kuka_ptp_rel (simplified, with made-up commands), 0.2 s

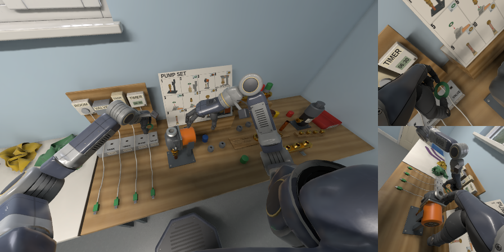R joints 46 52 -42 104 83 -101 -33, 436 -156 309, 4 14 -99, 29 95 14, 90, tips 15 -5 124, 23 99 126, 6 100 125, -10 40 66, -21 39 60. L joints 30 65 -75 88 43 -72 38, 577 76 205, -2 -3 -100, -97 25 1, 23, tips 16 -20 107, 17 -73 108, 6 -44 67, -10 -41 60, -22 -40 54. Torso joints 700. Base. Head -14 49. Camera 110 -20 709, 64 -16 -75, -25 -97 0

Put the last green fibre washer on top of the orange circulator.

R: GRIP(90.0)
L: PTP_REL {A1 0.77, A2 3.50, A3 2.51, A4 5.73, A5 2.75, A6 -6.03, A7 1.45}
L: GRIP(8.4)
L: SET_little({little_x -0.3, little_y -0.1, little_z -1.0})
